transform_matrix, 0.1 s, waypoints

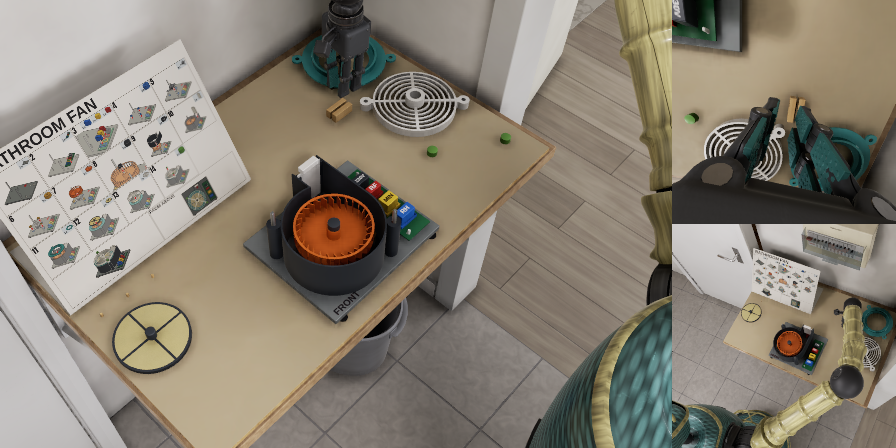R 773 -557 982, 0 1 -100, 91 -41 0, 23. Base. Camera 242 423 2008, 29 -52 -80, -87 -49 0
matrix: 0.405 0.914 0.005 0.773 0.914 -0.405 0.013 -0.557 0.014 -0.001 -1.000 0.982; gripper: 0.023
base: 0.000 0.000 0.000

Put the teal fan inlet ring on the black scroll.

matrix: 0.437 0.900 0.009 0.791 0.900 -0.437 0.006 -0.650 0.010 0.005 -1.000 0.952
base: 0.000 0.000 -0.001
